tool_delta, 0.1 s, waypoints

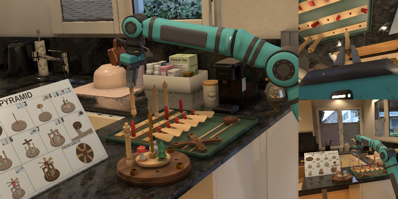R -97 364 1681, -17 98 12, -59 0 -81, 19. Camera 1469, -2 25 97, 100 8 0

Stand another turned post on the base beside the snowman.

R547536480500500499481
